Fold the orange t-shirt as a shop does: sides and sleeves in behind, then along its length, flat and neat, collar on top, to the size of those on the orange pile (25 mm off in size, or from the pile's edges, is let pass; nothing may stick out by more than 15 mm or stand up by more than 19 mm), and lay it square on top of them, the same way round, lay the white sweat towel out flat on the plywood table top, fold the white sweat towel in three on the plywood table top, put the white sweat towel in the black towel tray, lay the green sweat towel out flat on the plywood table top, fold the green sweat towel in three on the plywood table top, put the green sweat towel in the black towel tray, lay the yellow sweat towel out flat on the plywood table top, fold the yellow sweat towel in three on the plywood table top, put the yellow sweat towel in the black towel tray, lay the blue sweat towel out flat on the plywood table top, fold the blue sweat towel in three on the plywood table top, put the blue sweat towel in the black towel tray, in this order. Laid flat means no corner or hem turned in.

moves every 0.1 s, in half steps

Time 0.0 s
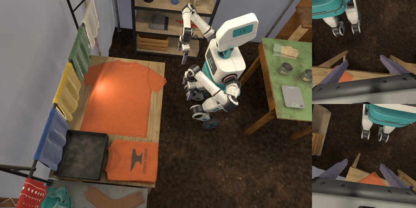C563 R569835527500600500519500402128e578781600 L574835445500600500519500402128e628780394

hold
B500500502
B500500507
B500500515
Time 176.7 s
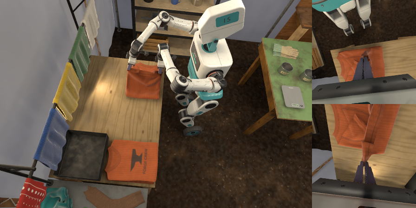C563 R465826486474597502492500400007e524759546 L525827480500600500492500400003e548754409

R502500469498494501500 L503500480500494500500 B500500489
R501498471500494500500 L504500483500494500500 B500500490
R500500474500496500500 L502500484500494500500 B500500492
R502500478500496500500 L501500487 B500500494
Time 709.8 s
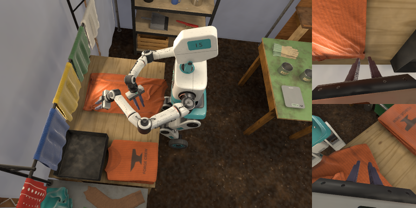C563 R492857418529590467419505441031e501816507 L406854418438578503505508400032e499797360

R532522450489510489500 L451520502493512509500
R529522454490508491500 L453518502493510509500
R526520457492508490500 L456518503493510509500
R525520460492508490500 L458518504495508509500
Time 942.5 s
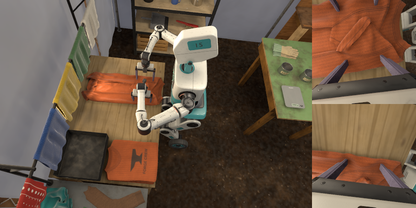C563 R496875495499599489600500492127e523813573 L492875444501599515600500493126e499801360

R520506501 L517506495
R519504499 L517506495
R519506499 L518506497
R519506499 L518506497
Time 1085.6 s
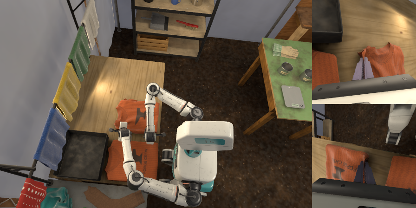C563 R511872378503589546495546411005e511790419 L454872382479586546506454589005e490796281

R499480498503500501500e498472486 L499480498504498500500
R499480498504500499500e498470484 L499480498504498500500
R501480497504500499500e498472484 L499482498504500499500
R501482497504500500500 L499484498504500499500
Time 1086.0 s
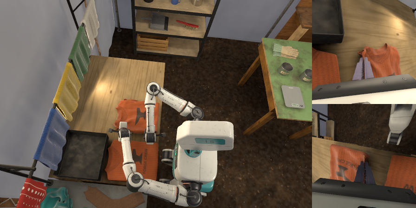C563 R511867377503588548495548413005e511783416 L454867381479585548505452588005e489794279

R499486498 L497486499504500500500
L500492500
hold
R500500500
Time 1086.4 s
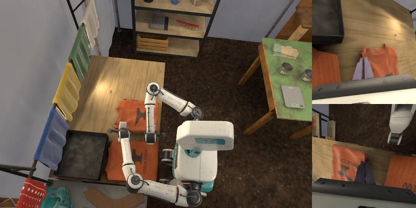C563 R511866377503587549495549413005e510782415 L454865381479584549505450587005e489793277

hold
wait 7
R500500500502500499500 L499504498504500499500
R501502497504500499500 L500508496508500499500
R500504496506500500500e492494480 L500512494511500500500
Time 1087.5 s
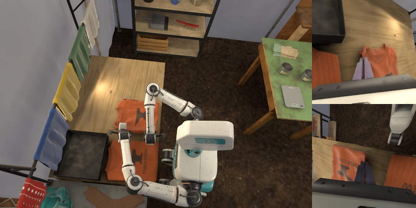C563 R511866377504586551495551414005e510782414 L454867381479582553505447585005e489794276

R500506496506500500500e492488475 L498514494513500499500
R500506496506500500500e492488475 L499516496514502498500
R500508496506500500500e491490473 L499516498514500498500
R500510496506500500500e491496478 L500514500514500498500
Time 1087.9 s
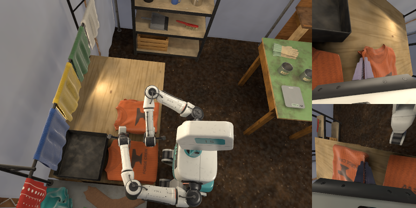C563 R511868376504584555495555416005e508780408 L454870380480577561504439579005e488798270

R499508498 L502510499511500500500
R499506498503500501500 L500506500506500500500
L500502500
hold
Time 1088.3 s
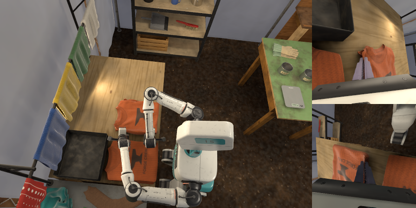C563 R511869376503583556495556417005e507781406 L454871380480575564504436577005e487801267

hold
L500500500500500500517
hold
hold
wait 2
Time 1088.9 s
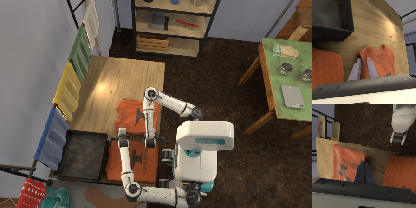C563 R511869376503583556495556417005e507781406 L454871380480575564504436577022e487801267

hold
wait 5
L500494494498500501500
L499486487494500502503
L500480483490500502500
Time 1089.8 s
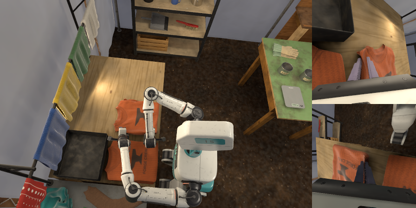C563 R511869376503583556495556417005e507781406 L454869378479576561505438578023e487799267

L497480482490500502505
L497478482487500501500
L496476480483500500504
L493476483477500503500
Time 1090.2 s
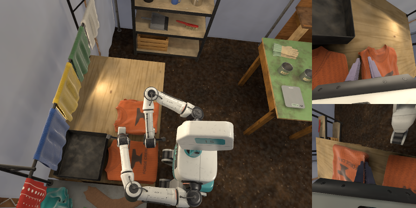C563 R511869376503583556495556417005e507781406 L453864374479582553505447585031e488793267

L490478487471500503503
L487478488470500501500
L485480489473500502500
L484484492477498503500
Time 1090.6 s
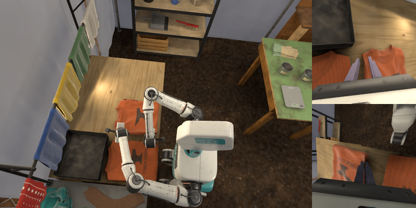C563 R511869376503583556495556417005e507781406 L450860371477591534506466594034e490787277

L487488494481498501500
L492494497489500500500
L497498499498500501503
L500500500500500500500
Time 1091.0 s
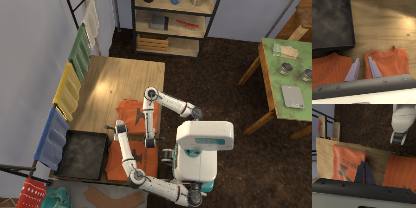C563 R511869376503583556495556417005e507781406 L449859371477593528506472596034e491786282

hold
hold
hold
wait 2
R499500498 L499500496 B500500499
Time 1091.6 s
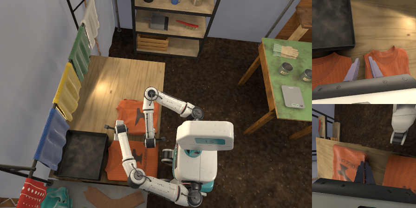C563 R511869376503583556495556417005e507781406 L449859371477593528506472596037e491786283

R499498496502498499500 L497500493500498500500 B500500496
R496498495 L496500491 B500500491
R495500493500496500500 L496500489500498500500 B500500487
R494502491 L494500485500496500500 B500500484
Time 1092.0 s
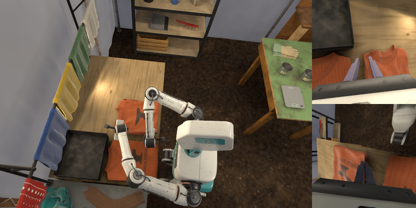C563 R512868376504583556494556418005e509781406 L450859372477593529507472596037e490786283

R491500489500496500500 L492500480500496500500 B500500481
R490500487500494500500 L490500474500496500500 B500500480
R490500485500494500500 L489500472500494500500 B500500481
R487500484500494500500 L487498468500492500500 B500500482
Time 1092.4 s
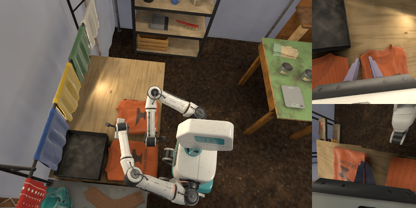C563 R513869378505583556493556418005e513781408 L450859375478593529509472596037e487785284

R485500484500494500500 L489500468500494500500 B500500485
R488500486500494500500 L488500470500494500500 B500500488
R490500487500494500500 L490500476500494500500 B500500493
R491500489500494500500 L492500480500496500500
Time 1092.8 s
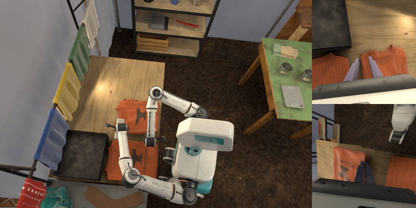C563 R512869377505583556493556417005e515781408 L450859374477593529508472596037e484784282

R492500490 L493500481500496500500
R494498491502498499500 L495500487
L497500493
R499500498
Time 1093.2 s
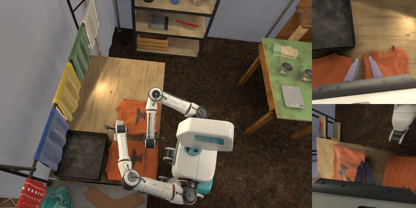C563 R511868375504583556495556418005e514781406 L449859371477593529506472596037e484783280

L499500498
hold
hold
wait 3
L507502506498500501505
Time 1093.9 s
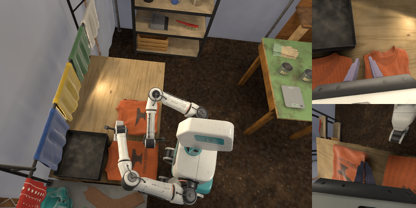C563 R511868375504583556495556418005e514782406 L449859370477593528506472596037e484783280

L514504514496500500512
L518506519494500500500
L520508518492500501521
L520510518492500501500
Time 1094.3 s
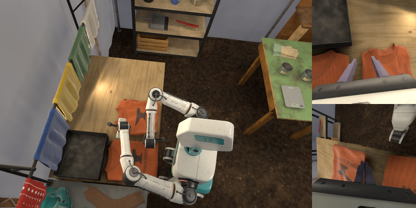C563 R511868375504583556495556418005e514782406 L453860374477594524506477597058e485783285

L518512519491500499510
L518518517491500499500
L513520516492500501504
L509522511492500501500
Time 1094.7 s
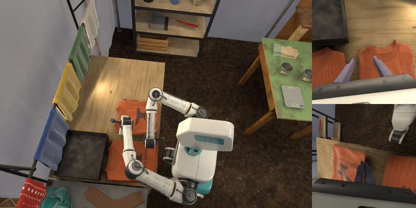C563 R511868375504583556495556418005e514782406 L456864378476596517506484598072e488785293

L504522509
L501524508
L500526506500500500500
L500528504
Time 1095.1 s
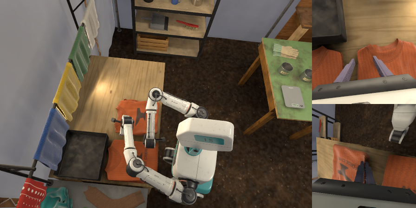C563 R511868375504583556495556418005e514782406 L456869379477596516506485599072e489788297

L500528504
L501526502
L500522500
L500512500
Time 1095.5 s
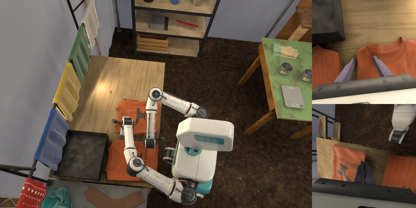C563 R511868375504583556495556418005e514782406 L456874380477596516506485599072e489791298

hold
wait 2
L500508504502500499494
L500512506502500499488
L500512511504500499500
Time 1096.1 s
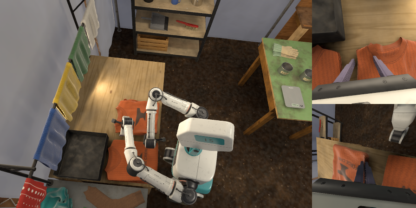C563 R511868375503583556495556418005e514782406 L456874380476596515506485599072e489791299

L501512513506500500482
L502512514508500499500
L501510513508502499492
L502512516510502498500
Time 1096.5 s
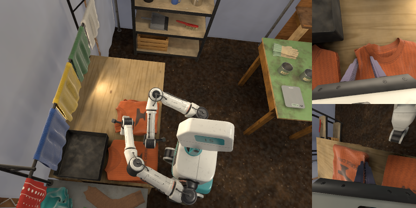C563 R511868375503583556495556418005e514782406 L457874381477596518505483598048e489792298

L501510513508500499494
L500512515511500500500
L500510515511502500493
L500512517513502499500
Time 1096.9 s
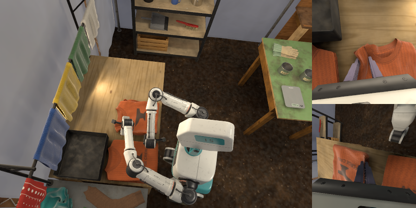C563 R511868375503583556495556418005e514782406 L457874383477595522505478597036e488792297

L501510513513500499493
L500512517513500499500
L499510513509502501495
L500510515506502500500
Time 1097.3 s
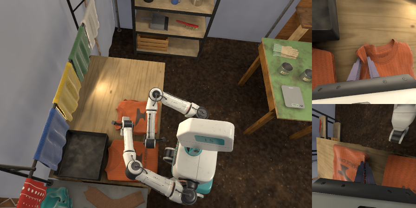C563 R511868375503583556495556418005e514782406 L457874384477593528505472596025e487792294

L498510512504500500494
L499508513
L500506511503502501495
L499506509
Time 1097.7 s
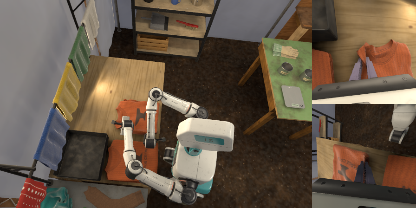C563 R511868375504583556495556418005e514782406 L457874386477593530506471596017e487793295

L500506506500500500497
hold
L501506504
L501506502500500500492
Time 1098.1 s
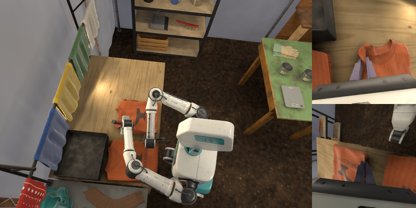C563 R511868375504583556495556418005e514781406 L457874387477593530506471595015e487793296

L501506502500500500492
L501510497497500499495
L501510497497500499495
hold
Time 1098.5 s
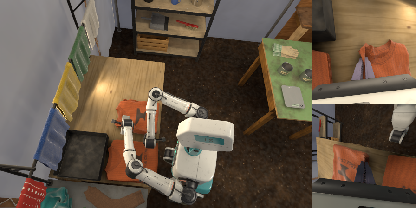C563 R511868375503583556495556418005e514781406 L457874387477593530506470595008e488793296

hold
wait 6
R500498500 L500506496502500499500
R500496500 L500500494504500499500
R498494501498500501500 L501494491506500498500
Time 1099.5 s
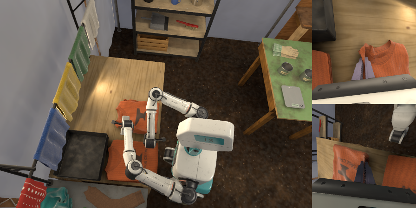C563 R511868375504583556495556418005e514781406 L457873387477592532505468595008e487793294

R498494501 L499486492508500499500
R500492500497500499500 L499482492508502499500
R500492500497500499500 L499480492508500499500
R500494500 L501480493510500498500
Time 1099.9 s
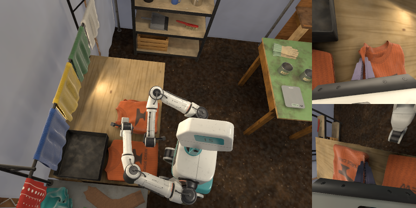C563 R511866375504584554495554416005e515780408 L457870385478590537505463593008e485791288

R500494500498500501500 L501480493511500500500
R500494500 L497482493509500501500
R500494500 L498486494506500500500
R500498500500500500500
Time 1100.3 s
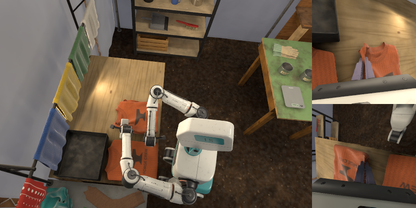C563 R511865375503585553495553416005e515779409 L457866384478588543505457590008e483789283

hold
L500500500
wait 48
R500498500 L500498500502500499500
R501490497 L501492497
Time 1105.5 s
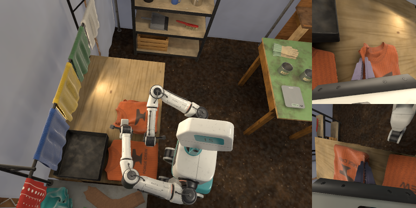C563 R511865375503585553495553416005e516779409 L457866384479588543505457590008e483789282

R501482493 L500486496504500499500
R501478491e503480492 L500480494504500500500
R500476489500500500500e506470487 L501478491504502500500
R500476485e506464483 L502476488504500500500
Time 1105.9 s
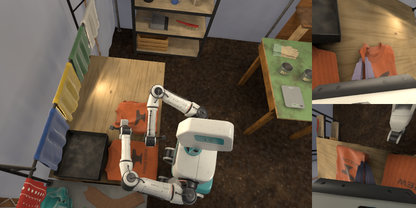C563 R511861374503585553495553415005e516775407 L457862382479586546505455589008e483788279

R501476482e505468481 L501474487506500500500
R501474482e502482484 L500476485506500500500
R500474478e500488485 L501478482506500498500
R501476476 L501478480504500499500
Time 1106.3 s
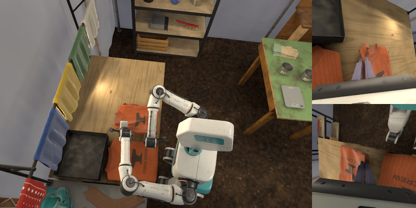C563 R511855369503585553495553415005e517770403 L457857379479585549505451587008e482785273

R502480473 L501478476504500500500
R501480471e501478471 L501480471
R500480468e507466463 L502480467
R503482464e504474462 L501482465
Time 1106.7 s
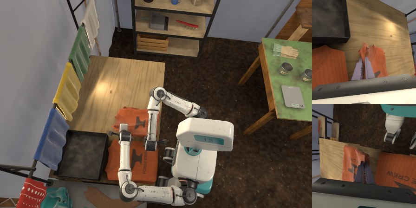C563 R512851363503585553495553415005e517766397 L457852373479584550505449586008e482783265

R502486462e499488466 L502486462
R501490465 L502490462
R503492464 L501492465e504490468
R503492464 L501494465e505490470
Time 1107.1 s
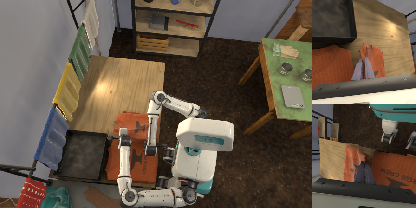C563 R512848355503585553495553415005e517764389 L458850365479584550505450586008e483781258

R502494467 L502494467
R501496470 L502496469
R501496471 L501496470
R501498471 L500498472
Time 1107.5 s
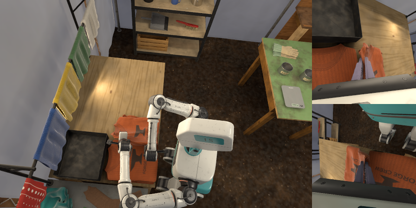C563 R512847349503585553495553415005e516765383 L458849359479584550505449586008e484780251

R502498473 L500498474
R502500478 L502498478
R501500480 L501498480
R502500488 L502500488
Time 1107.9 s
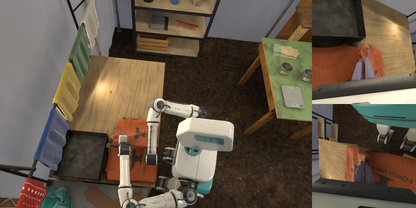C563 R513847343503585553495553415005e516765378 L458849353479584550505450586008e485780246

hold
R500500500
hold
hold
hold
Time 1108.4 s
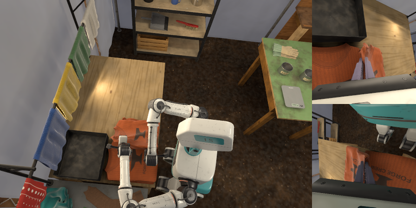C563 R513847343503585553495553415005e516765378 L458849352479584550505450586008e486780245

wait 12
R501498502 L499500503 B500500502
L500500504500502500500 B500500504
R501500502 L501500504 B500500505
R501500504500502500500 L502498506 B500500506
